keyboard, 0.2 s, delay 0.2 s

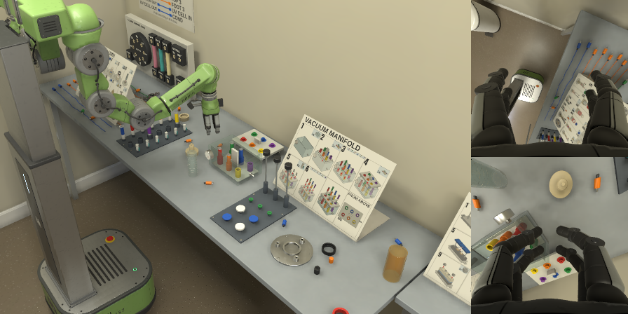R -98 1069 1722, 4 100 3, -21 -2 98, 21, tips 18 -19 147, 18 19 147, -18 18 146, -18 -18 146. L -999 920 2191, 0 100 -1, 54 0 84, 126, tips 18 74 147, 18 -74 147, -18 -74 147, -18 74 147. Base. Camera 1204, 0 58 82, 100 0 0

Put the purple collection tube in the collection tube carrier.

R> a33 w29 i1 q6 l4
